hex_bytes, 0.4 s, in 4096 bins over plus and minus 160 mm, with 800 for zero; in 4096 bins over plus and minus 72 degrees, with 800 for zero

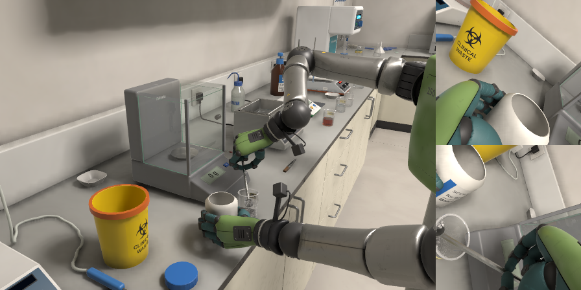R 69 444 897, -17 91 37, -97 -10 -21, 0, tips 18 37 106, 19 52 108, 7 45 63, -10 43 56, -22 42 51. L 11 483 734, -24 27 93, 97 -1 25, 72, tips 15 -4 124, 21 -91 125, 4 -91 125, -12 -90 122, -27 -86 109. Camera 1448, 0 38 92, 100 0 0

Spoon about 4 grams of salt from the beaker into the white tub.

7B97D88B27EF9A0836FFF800800800800800800800800800800800800800800800800800800800800800698800800800800800800800800800800800800800800800
